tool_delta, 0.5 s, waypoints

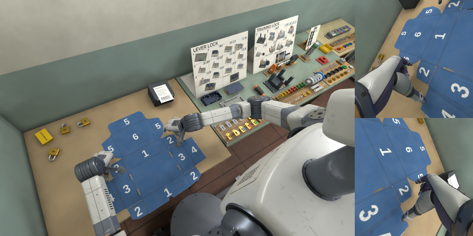R 93 893 453, 22 98 4, -87 17 47, 72, tips 15 -12 123, 15 106 124, 6 44 74, -10 40 66, -21 39 60. L -200 893 268, 0 99 -17, -3 -17 -99, 72, tips 15 12 123, 15 -105 124, 6 -44 74, -10 -40 67, -21 -39 60. Base. Camera 934, 10 84 53, 99 -12 0

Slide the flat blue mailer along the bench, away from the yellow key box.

R527507519500500500499t500500500i500500500m500500500r500500500l500500500 L524490521499500500500t500500500i500500500m500500500r500500500l500501501 B500500500
